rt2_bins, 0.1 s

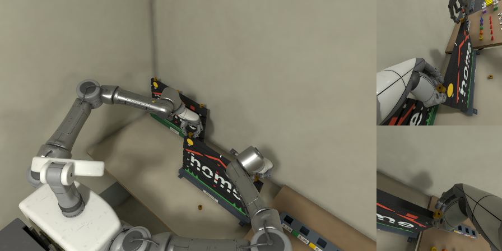R 641 -399 331, -1 -1 -100, 94 -33 -1, 26, tips 15 29 135, 25 71 135, 6 72 135, -11 44 71. L 691 -24 331, -1 1 -100, -57 82 2, 27, tips 15 -29 134, 26 -72 136, 6 -72 135, -11 -43 71. Base. Camera -131 -519 1270, 62 39 -68, 56 -83 4

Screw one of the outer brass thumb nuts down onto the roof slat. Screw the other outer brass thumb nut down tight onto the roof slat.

0 128 128 128 128 128 165 191 128 128 128 128 128 128 128 128 128 128 128 128 129 128 128 128 128 165 189 128 128 128 128 128 128 128 128 128 128 128 128 128 128 128
